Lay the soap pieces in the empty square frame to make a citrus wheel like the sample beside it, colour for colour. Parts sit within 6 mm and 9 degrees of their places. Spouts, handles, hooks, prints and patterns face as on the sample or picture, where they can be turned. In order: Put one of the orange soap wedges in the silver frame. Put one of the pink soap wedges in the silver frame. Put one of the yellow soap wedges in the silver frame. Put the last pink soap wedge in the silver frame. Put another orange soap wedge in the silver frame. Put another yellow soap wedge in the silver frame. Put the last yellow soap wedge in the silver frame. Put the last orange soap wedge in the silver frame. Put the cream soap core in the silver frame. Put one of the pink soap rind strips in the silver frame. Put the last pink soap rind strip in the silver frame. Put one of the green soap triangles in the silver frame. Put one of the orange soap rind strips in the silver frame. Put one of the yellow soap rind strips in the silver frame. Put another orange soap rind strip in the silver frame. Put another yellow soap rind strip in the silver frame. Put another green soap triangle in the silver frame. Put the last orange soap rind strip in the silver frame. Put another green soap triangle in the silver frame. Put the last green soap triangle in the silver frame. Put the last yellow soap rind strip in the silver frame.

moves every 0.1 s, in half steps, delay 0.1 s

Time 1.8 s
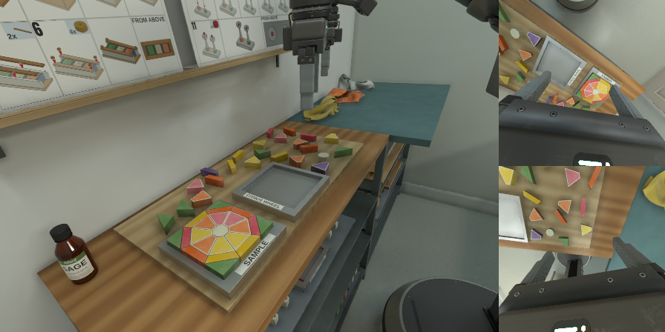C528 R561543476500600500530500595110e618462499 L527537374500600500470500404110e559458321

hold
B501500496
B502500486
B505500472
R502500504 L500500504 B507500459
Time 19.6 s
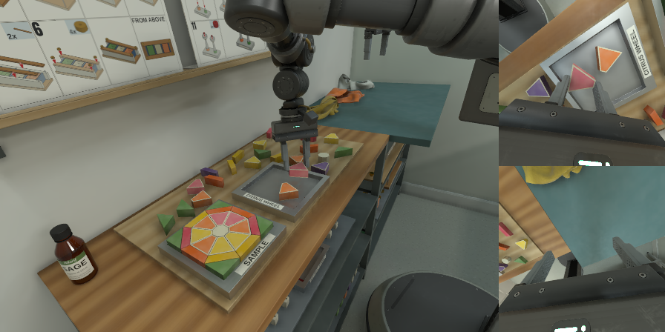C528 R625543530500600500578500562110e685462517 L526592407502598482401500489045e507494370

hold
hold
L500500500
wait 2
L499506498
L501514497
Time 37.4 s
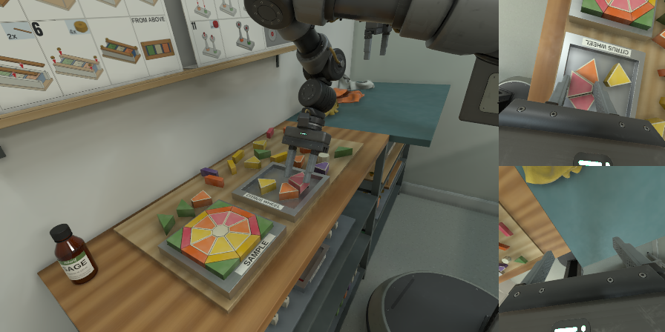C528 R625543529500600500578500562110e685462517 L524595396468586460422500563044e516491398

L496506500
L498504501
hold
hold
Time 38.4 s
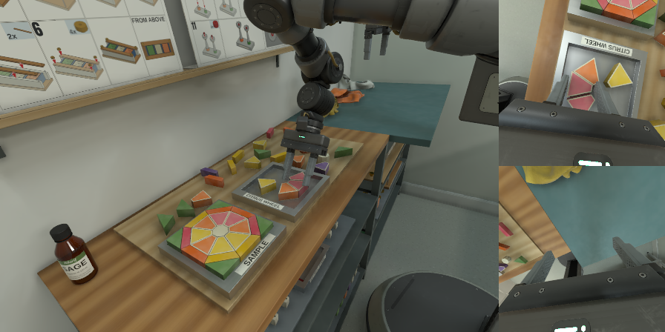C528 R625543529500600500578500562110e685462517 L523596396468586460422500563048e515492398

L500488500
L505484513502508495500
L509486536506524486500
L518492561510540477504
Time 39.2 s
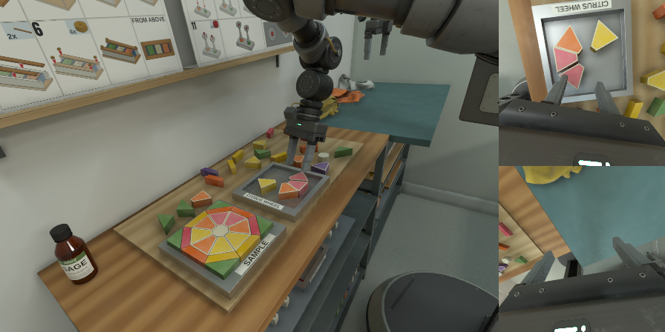C528 R625543529500600500578500562110e685462517 L527593411474594476447506584052e515487394

L524506589516560465500e483528475
L521510575514550470500
L515512555511536478500
L510510533507522487500
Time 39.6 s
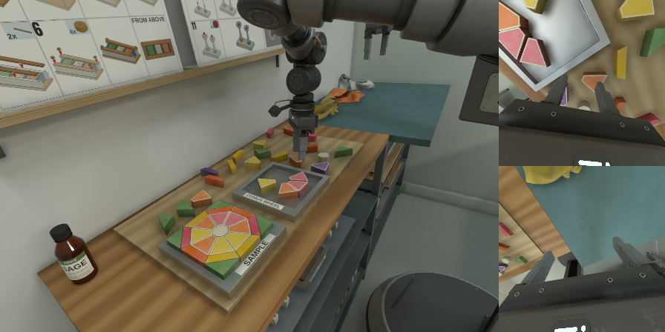C528 R625543529500600500578500562110e685462517 L532594432495600497495503600052e512492390

L505506513
L501504502
hold
hold
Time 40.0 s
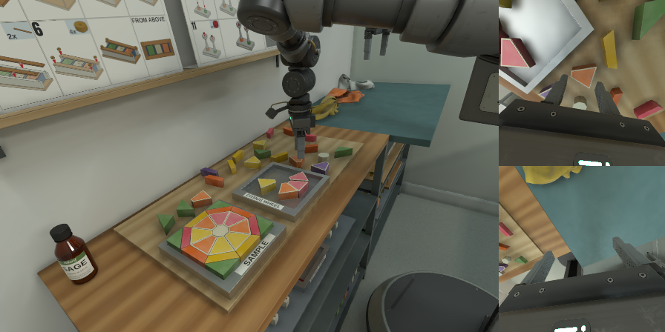C528 R625543530500600500578500562110e685462517 L533596437500600500505500600052e512494390

hold
L502518499
L502532499
L500532500
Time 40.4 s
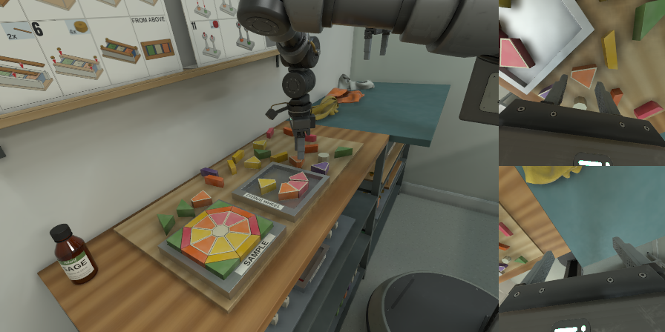C528 R625543529500600500578500562110e685462517 L533597437500600500504500600052e511495390

L498518501
L500508500
L502504499
hold
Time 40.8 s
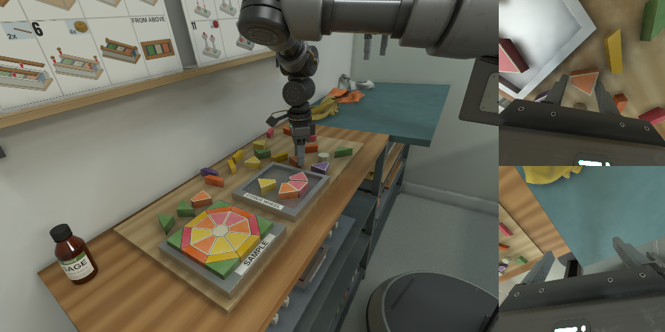C528 R625543530500600500578500562110e685462517 L533602437500600500504500600052e511498391

L500500500500500500489
hold
hold
hold
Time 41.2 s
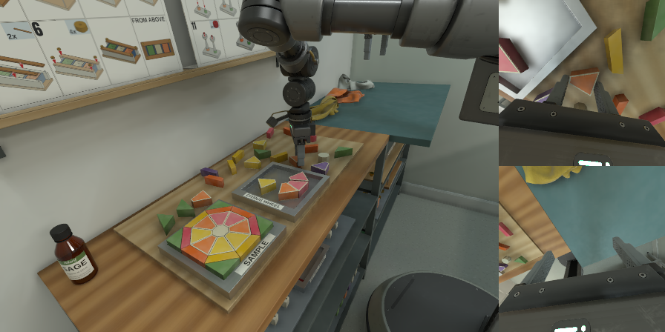C528 R625543529500600500578500562110e685462517 L533602437500600500504500600045e511498391

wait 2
L500488500
L500476500
L502460499
L498452496500498500500
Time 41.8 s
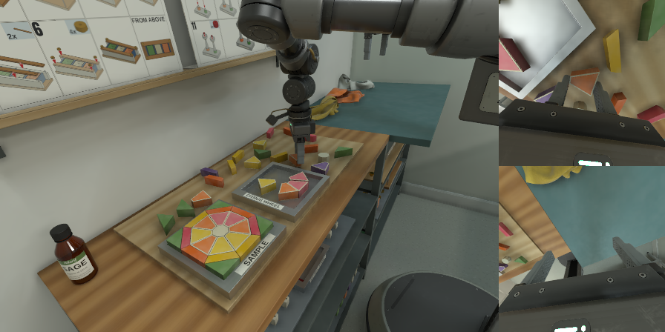C528 R625543530500600500578500562110e685462517 L533601437500600500504500600044e511497390

L485454485500484500500e497466472
L470468468500468500500e491476457
L453482452500450500500
L442494444500438500500
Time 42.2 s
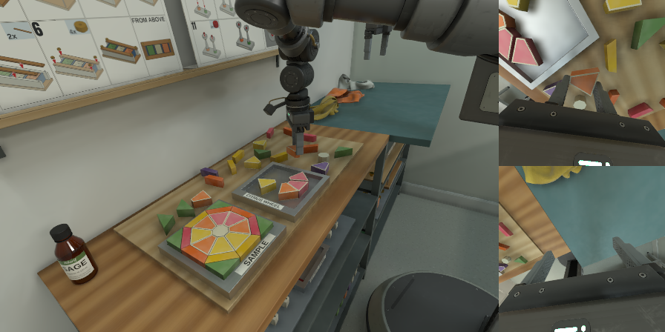C528 R625543530500600500578500562110e685462517 L530591434500600500493500600044e510491384

L437500440500432500500
L437500440500432500500
L441500443500436500500
L448500448498442501500e494506445
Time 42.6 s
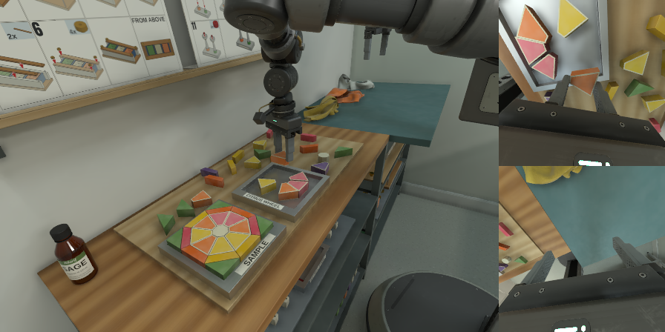C528 R625543529500600500578500562110e685462517 L518591421500600501448500586044e506493368

L462504461498458501500e497500459
L475508474500472500500e498506474
L487510489500486500500e497512486
L496508497e497516495
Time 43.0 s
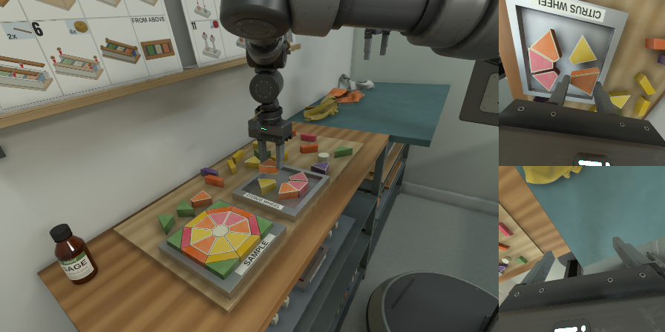C528 R625543529500600500578500562110e685462517 L509592413500600500423500564044e505494358

L500506500e498516501
Le498510496
L502502499
hold
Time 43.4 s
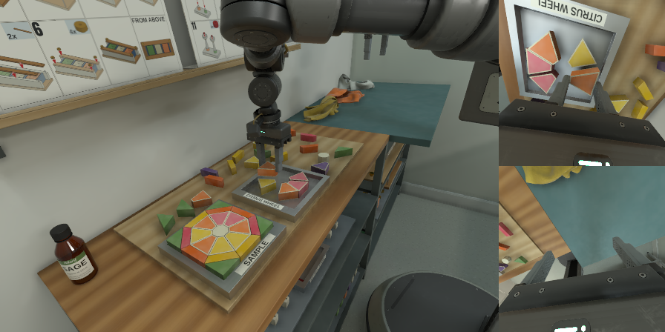C528 R625543530500600500578500562110e685462517 L509593412500600500422500563044e505497358

hold
hold
L500506500
L499514498498500501500
L499520498
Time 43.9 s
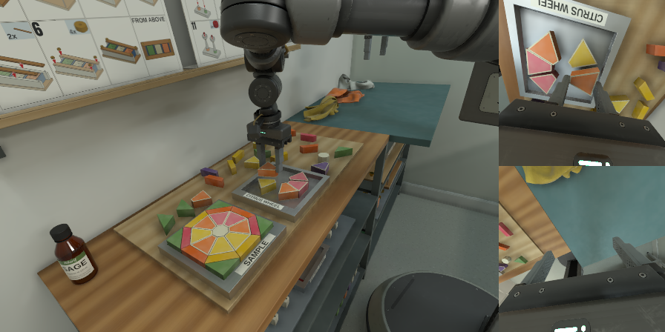C528 R625543529500600500578500562110e685462517 L509594412500600500422500563044e505498357

L499520498
L499520498
L499516498
L501514497
